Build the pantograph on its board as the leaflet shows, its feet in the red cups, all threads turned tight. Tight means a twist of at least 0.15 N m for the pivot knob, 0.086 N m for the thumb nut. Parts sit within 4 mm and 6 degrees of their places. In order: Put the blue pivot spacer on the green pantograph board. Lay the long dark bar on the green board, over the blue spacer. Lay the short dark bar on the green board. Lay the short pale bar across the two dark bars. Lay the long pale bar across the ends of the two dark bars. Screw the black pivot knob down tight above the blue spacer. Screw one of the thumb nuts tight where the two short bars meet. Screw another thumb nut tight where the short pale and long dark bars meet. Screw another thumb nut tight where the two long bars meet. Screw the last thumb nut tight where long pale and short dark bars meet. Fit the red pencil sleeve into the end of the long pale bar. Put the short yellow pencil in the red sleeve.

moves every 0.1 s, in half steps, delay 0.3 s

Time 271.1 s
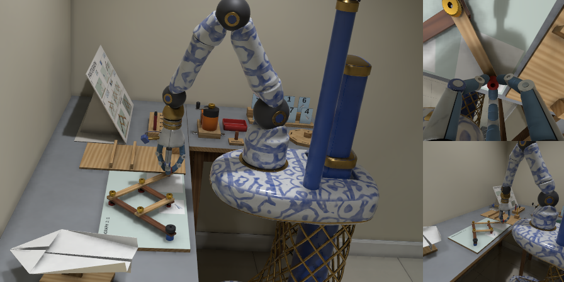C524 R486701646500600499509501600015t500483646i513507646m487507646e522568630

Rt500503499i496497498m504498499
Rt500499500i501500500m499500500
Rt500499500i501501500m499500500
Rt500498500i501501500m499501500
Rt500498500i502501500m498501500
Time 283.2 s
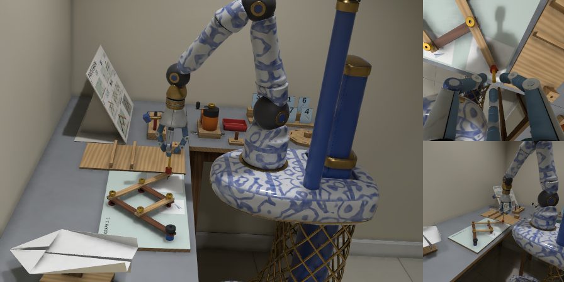C524 R486683646497600498509502600030t500476646i520511646m480512646e541560635

R500466500
R498484498
hold
hold
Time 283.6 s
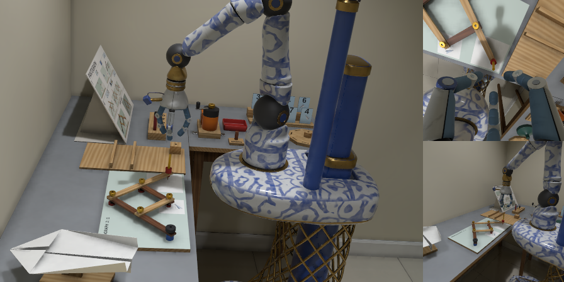C524 R486668646499600499510501600043t500470646i526515646m475515646e552558642

hold
hold
hold
hold
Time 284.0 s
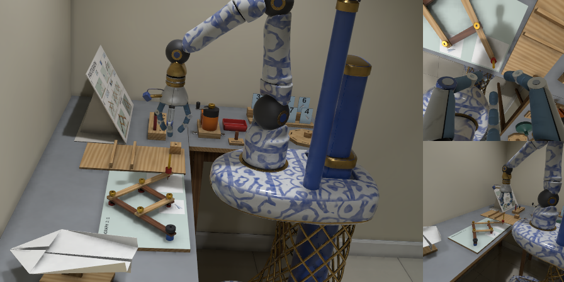C524 R486666646500600500510500600044t500470646i526515646m475515646e553558642

hold
hold
hold
hold
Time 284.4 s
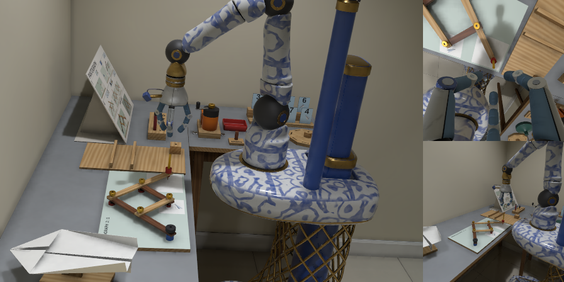C524 R486666646500600500510500600044t500470646i526515646m475515646e553558642

hold
hold
hold
hold
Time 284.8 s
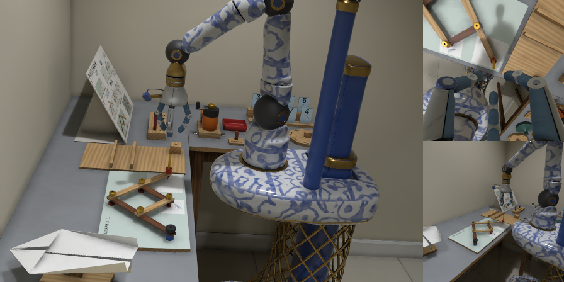C524 R486666646500600500510500600044t500470646i526515646m475515646e553558642

done
